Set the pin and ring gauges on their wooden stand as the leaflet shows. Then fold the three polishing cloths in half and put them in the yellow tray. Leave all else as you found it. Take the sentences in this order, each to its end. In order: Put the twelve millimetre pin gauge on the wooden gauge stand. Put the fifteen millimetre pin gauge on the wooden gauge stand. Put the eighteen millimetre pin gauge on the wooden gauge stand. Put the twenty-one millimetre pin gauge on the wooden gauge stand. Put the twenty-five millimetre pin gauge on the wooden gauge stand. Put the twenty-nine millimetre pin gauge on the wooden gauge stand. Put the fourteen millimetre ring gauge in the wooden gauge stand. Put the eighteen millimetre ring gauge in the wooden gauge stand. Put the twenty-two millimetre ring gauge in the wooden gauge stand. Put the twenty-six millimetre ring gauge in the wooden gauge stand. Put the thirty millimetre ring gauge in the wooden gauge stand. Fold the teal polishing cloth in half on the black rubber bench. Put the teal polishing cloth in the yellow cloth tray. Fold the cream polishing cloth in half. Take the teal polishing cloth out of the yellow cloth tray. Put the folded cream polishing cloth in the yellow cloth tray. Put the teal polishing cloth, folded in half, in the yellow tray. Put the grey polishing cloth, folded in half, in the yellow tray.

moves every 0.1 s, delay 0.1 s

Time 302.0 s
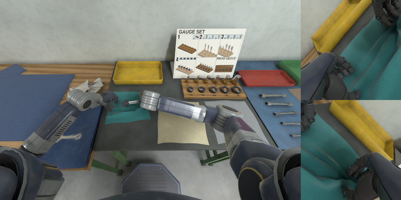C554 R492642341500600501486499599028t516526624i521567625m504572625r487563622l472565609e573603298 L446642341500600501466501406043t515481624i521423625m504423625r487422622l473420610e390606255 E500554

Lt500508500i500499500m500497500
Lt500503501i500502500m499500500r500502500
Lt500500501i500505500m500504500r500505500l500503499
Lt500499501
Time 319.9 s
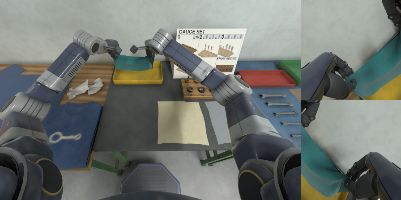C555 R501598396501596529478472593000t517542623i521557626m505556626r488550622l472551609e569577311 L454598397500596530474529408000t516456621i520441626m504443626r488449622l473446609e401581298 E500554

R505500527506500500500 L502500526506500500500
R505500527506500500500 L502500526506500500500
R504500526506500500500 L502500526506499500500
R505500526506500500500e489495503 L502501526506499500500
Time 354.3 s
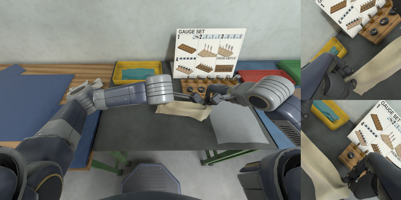C555 R564607320500600500487500599000t511547620i522548625m504559625r487547622l472561609e622582243 L516607323499600500476500403000t517456621i521442626m505445624r487448622l473446609e439588312 E500554

hold
hold
hold
hold
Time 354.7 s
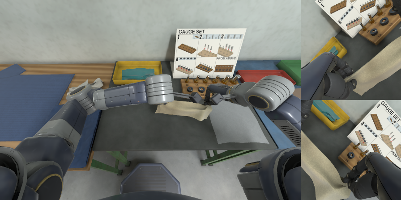C555 R564607320500600500487500599000t511547620i522548625m504559625r487547622l472561609e622582243 L516607323499600500476500403000t517456621i521442626m505445624r487448622l473446609e439588312 E500554

R495498503 L494498503501500500500
R489496507501499500500 L488497506e488498499
R483495511 L482495510501500499500e481497498
R479494513502500499500 L478494513502500499500
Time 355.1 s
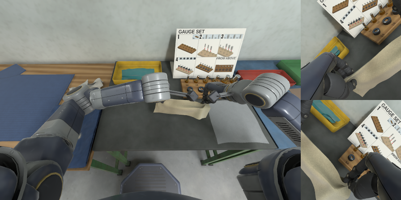C554 R561606322500600501486499599000t511547620i522548625m504559625r487547622l472561609e622582247 L513607325499600501476501403000t517456621i521442626m505445624r487448622l473446609e437587312 E500554

R476492515502500499500 L475494515502499500500
R474491516502499500500 L474494516502499500500
R474492517503499500500 L474493516502499500500
R475492517503499500500e488490535 L473493515502499500500
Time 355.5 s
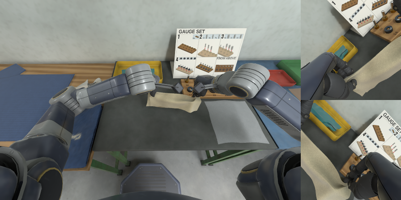C555 R551603330500600503485497599000t511547620i522548625m504559625r487547622l472561609e620579262 L502604332500600504477504403000t517456621i521442626m505445624r487448622l473446609e427587310 E500554

R474492517e487488535 L473493516503499500500
R474492517502500500500 L473493516
R474492516503500500500 L474493516502500500500e477498490
R475492517503499500500 L474493517503499500500e478497489
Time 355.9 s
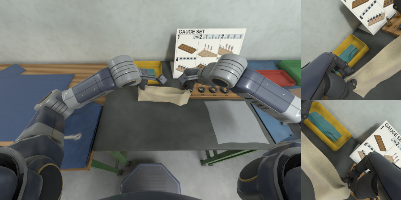C555 R540600338500600506484494599000t511547620i522548625m504559625r487547622l472561609e615574278 L491601340500600507478506403000t517456621i521442626m505445624r487448622l473446609e416587306 E500554

R476492518503499500500 L475494518503499500500
R477493519 L477495519502499500500
R479495521503500500500 L479496521503500500500
R481496522504500500500 L480497523504500500500
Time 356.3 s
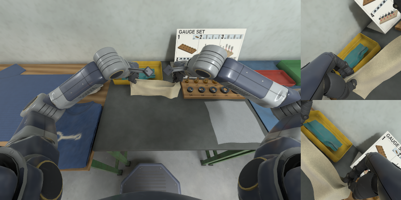C555 R530597347500600510483491598000t511547620i522548625m504559625r487547622l472561609e607571290 L481599349500599510479510403000t517456621i521442626m505445624r487448622l473446609e408587301 E500554

R482496523504500500500 L481498523504500500500
R483497525504500500500e483495516 L482498524504500500500
R483498525505500500500e484495514 L483498525504499500500e492499495
R484498526505500500500e484497513 L484498526504499500500e493498496
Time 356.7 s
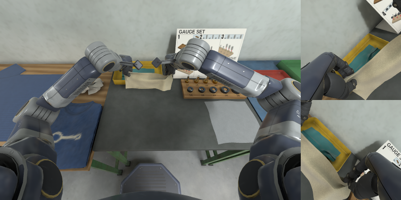C555 R522596359501599515483485597000t511547620i522548625m504559625r487547622l472561609e599569298 L473598361500599516479515404000t517456621i521442626m505445624r487448622l473446609e404588298 E500554

R484498525504499500500 L484499526505500500500e495500496
R484498525504500500500 L484499525505500500500e496501496
R484498526505500500500 L483499525504500500500
R485497526505500500500 L484498525504500500500
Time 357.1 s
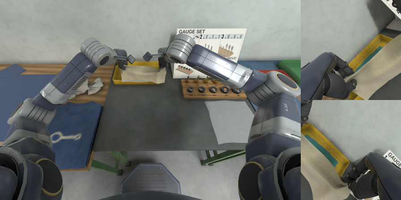C555 R515595371501598521483479596000t511547620i522548625m504559625r487547622l472561609e592568304 L466598373500598522479521405000t517456621i521442626m505445624r487448622l473446609e402587296 E500554

R486498526504500501500 L486499526504500500500
R487499526504500501500 L487499526504500500500
R490500527505500500500e483499508 L490500527505500500500
R492499528505500500500e485496507 L492500528506500500500
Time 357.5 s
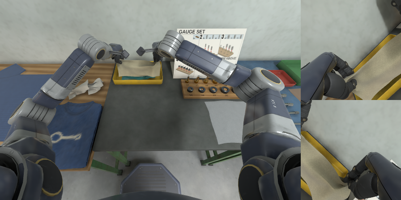C555 R509595383500596527483474595000t511547620i522548625m504559625r487547622l472561609e584568308 L460598385500596527479526406000t517456621i521442626m505445624r487448622l473446609e402587296 E500554

R495499529506500500500 L495500528505500500500
R497500529506500500500 L497500529505500500500e508495509
R499502530505500500500 L498501529506500500500e509496509
R499501530506500500500 L498502529506500500500e511498509
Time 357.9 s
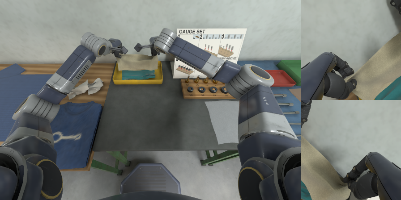C555 R507595397501594534483467593000t511547620i522548625m504559625r487547622l472561609e577567311 L458598399500594534479533408000t517456621i521442626m505445624r487448622l473446609e405585299 E500554

R498501530506500501500 L498502529505500500500e512496510
R499501530506500501500 L498501529505500500500
R499501530506500500500 L499501529506500500500
R499502529505500500500 L499502529506500500500
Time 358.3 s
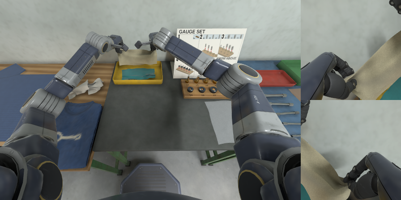C555 R506596411501591541483460590000t511547620i522548625m504559625r487547622l472561609e571568313 L457599412500591541479540411000t517456621i521442626m505445624r487448622l473446609e410584303 E500554

R499504527505500500500 L498504526506499500500
R499507524506500500500 L499508523505499499500
R500514518 L500514517503500500500
R501520512 L500519511502500500500
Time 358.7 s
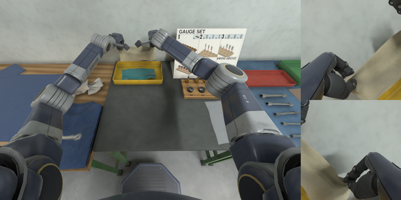C555 R505598423501588547482454587000t511547620i522548625m504559625r487547622l472561609e561568315 L457602424501588547479546414000t517456621i521442626m505445624r487448622l473446609e416583307 E500554

R501523506 L500523505
R501524502e491507499 L500524502
R501521500 L501520500
R501514499 L501515499
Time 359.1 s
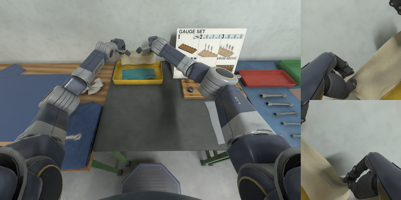C555 R505609426501588547482454587000t511547620i522548625m504559625r487547622l472561609e556572315 L457612427501588548480547414000t517456621i521442626m505445624r487448622l473446609e420585308 E500554

R501508498 L501507499e503499501
R501502498
L500498498
hold
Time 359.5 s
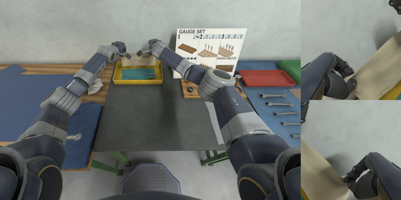C555 R505612426501588548482453587000t511547620i522548625m504559625r487547622l472561609e555573314 L457616428501588548480547414000t517456621i521442626m505445624r487448622l473446609e421586308 E500554

hold
hold
R502499498 L502499498
hold
R502499497 L502499497
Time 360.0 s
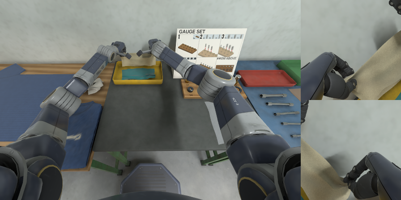C555 R506612426501588548482453587000t511547620i522548625m504559625r487547622l472561609e556573314 L457616427501588548480547414000t517456621i521442626m505445624r487448622l473446609e421586307 E500554

hold
R501499498
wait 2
R501502498 L501501498
R501505497 L501504497
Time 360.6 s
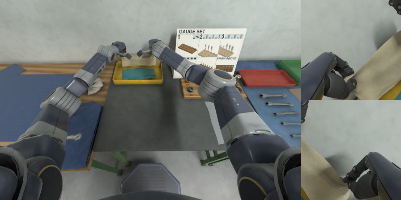C555 R506612426501588548482453587000t511547620i522548625m504559625r487547622l472561609e556573314 L457616427501588548480547414000t517456621i521442626m505445624r487448622l473446609e421587307 E500554

R500508496 L501507496499500500500
R501510496 L500508495
R501512495499500500500 L500508493498500500500
R501513495 L500508492498500500500
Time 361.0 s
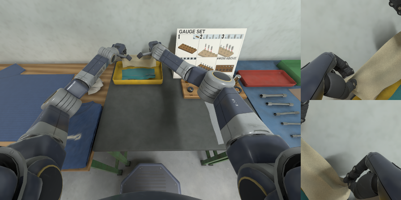C555 R506615426501588548482453587000t511547620i522548625m504559625r487547622l472561609e556575314 L457619426501588547480546414000t517456621i521442626m505445624r487448622l473446609e421588307 E500554

R501511494499500500500 L501506490497500500500
R501509491498500500500 L501505488496500500500
R501507489497500500500 L501504487496500500500
R501506487496500500500 L500504487496500500500
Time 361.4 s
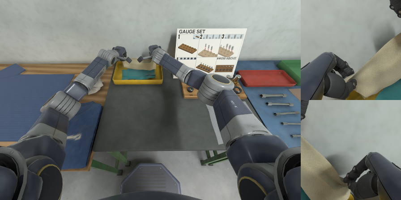C555 R506621423501589545482455588000t511547620i522548625m504559625r487547622l472561609e557578313 L457622422501590543480542412000t517456621i521442626m505445624r487448622l473446609e419590305 E500554

R501504486495500500500 L500503488496501500500
R501504485495500500500 L501504488496501500500
R501504485495500500500 L500504488495500500500
R501504485496500500500 L500504488495500501500
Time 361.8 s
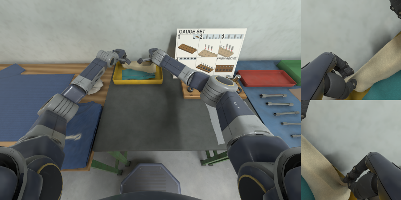C555 R506623418501592539482461591000t511547620i522548625m504559625r487547622l472561609e560579312 L457624417501593537479537409000t517456621i521442626m505445624r487448622l473446609e417591303 E500554

R501504486496500500500 L500505489496500501500
R502505486495500500500e505498500 L501506489496500500500
R501505487495500500500 L500506490495500500500
R501505488495500500500 L500507491495500500500e499497501
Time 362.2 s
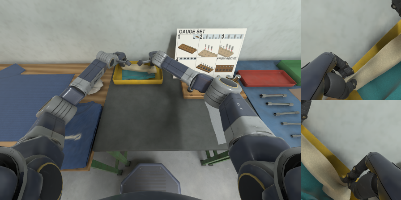C555 R506626412501594533482468593000t511547620i522548625m504559625r487547622l472561609e564580312 L457627413500595531479530407000t517456621i521442626m505445624r487448622l473446609e416592302 E500554

R501508487495500500500 L500507491496500500500e498497501
R501508487495500500500 L500507491496500500500
R501507487494500500500 L500508491495500500500
R501507488494500500500 L500508491495500500500
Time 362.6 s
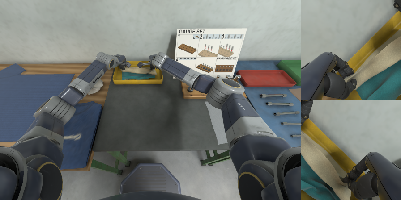C555 R506629406500597526483475595000t511547620i522548625m504559625r487547622l472561609e566581311 L457631409500597525479524405000t517456621i521442626m505445624r487448622l473446609e414592302 E500554

R501508488495500500500 L500508491495500500500
R501507488495500500500 L500508491496500500500
R501507489495500500500 L500507491496500500500
R501506490496500500500 L499506492496500500500
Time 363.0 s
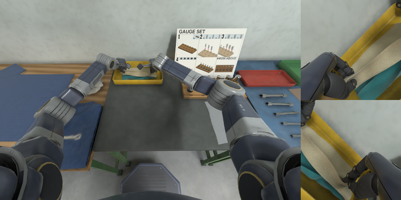C555 R506633401500598518483482597000t511547620i522548625m504559625r487547622l472561609e567582311 L456635405500598518479517404000t517456621i521442626m505445624r487448622l473446609e414593301 E500554

R501505491497500500500 L499505493497500500500
R501503493497500500500 L500504495498500500500
L500502497
R501500498 L500500498
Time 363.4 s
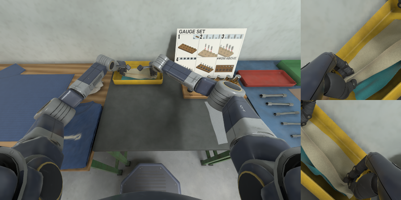C555 R506635398500599512483488598000t511547620i522548625m504559625r487547622l472561609e567583310 L456637403500599513479513403000t517456621i521442626m505445624r487448622l473446609e414594301 E500554

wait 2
Ri497485493
Rt506507497i498493496m500497498r500505500l500502501 L500499498t500494498i500508497m500500499r500496500l499496501
R501499498t505491502i499508500m500504500r499512501l499505501 L500499497t499508501i500498499m500493501r500492499l498490501
Rt504480504i500517501m500509500r500519500l501509500 L500500496t498518502i500491499m499488501r500488500l500485500
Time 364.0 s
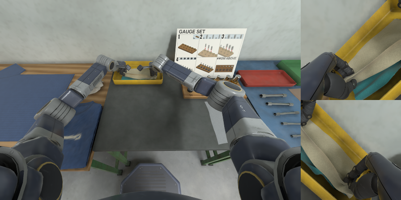C555 R506636398500599512483488598000t511547620i522548625m504559625r487548622l472562609e567583310 L456637402500599513479512403000t517456622i521442626m505444624r487448622l472445609e414594300 E500554

R501499498t505476505i499520501m500509501r501513500l501508500 L500499496t498520503i500489500m499488501r501492499
R500499498t503482503i499516500m500506501r501509499 L502498495500500500500t499513502m500493501r500490500l501493499
R500499498t501494501i500506500r500505500 Lt500505501i500497500l501497500
R500499497 L501499496
